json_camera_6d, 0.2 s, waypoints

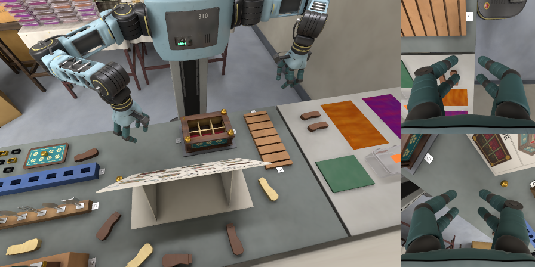R -223 -6 647, 0 58 82, -53 69 -49, 36, tips 18 -26 131, 19 26 131, -19 26 131, -19 -26 131. L 346 -214 766, 1 57 82, -16 -81 57, 32, tips 19 24 131, 19 -25 132, -19 -23 131, -19 24 131. Base. Camera 691, -1 -57 -82
{"right": {"position": [-0.223, -0.006, 0.647], "rotation": [0.845, 0.438, -0.308, -0.535, 0.690, -0.488], "gripper": 0.036, "thumb": [0.018, -0.026, 0.131], "index": [0.019, 0.026, 0.131], "middle": [-0.019, 0.026, 0.131], "ring": [-0.019, -0.026, 0.131]}, "left": {"position": [0.346, -0.214, 0.766], "rotation": [-0.987, 0.137, -0.089, -0.163, -0.807, 0.567], "gripper": 0.032, "thumb": [0.019, 0.024, 0.131], "index": [0.019, -0.025, 0.132], "middle": [-0.019, -0.023, 0.131], "ring": [-0.019, 0.024, 0.131]}, "base": [0.000, 0.000, 0.000]}

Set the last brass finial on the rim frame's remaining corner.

{"right": {"position": [-0.290, 0.027, 0.630], "rotation": [0.996, 0.079, -0.038, -0.087, 0.810, -0.580], "gripper": 0.036, "thumb": [0.018, -0.027, 0.131], "index": [0.019, 0.026, 0.131], "middle": [-0.019, 0.026, 0.131], "ring": [-0.019, -0.026, 0.131]}, "left": {"position": [0.346, -0.214, 0.766], "rotation": [-0.987, 0.138, -0.088, -0.163, -0.808, 0.567], "gripper": 0.033, "thumb": [0.019, 0.024, 0.131], "index": [0.019, -0.025, 0.132], "middle": [-0.019, -0.023, 0.131], "ring": [-0.019, 0.023, 0.131]}, "base": [0.000, 0.000, 0.000]}
